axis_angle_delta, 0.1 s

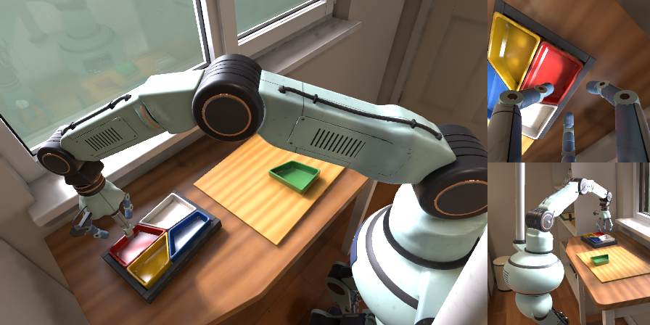R 575 287 895, -7 2 -100, 99 -12 -7, 60, tips 0 -35 147, 34 19 147, -34 19 147. Base. Camera 68 442 1505, 41 -57 -71, -85 -52 -8

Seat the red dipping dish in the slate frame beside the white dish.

position: -0.3 -0.2 3.6; rotation: 0.52 -0.86 0.00 2.5; gripper: 7.1; thumb: 0.0 -0.7 0.0; index: 0.4 0.2 0.0; middle: -0.4 0.3 -0.1
base: 0.0 0.0 0.0
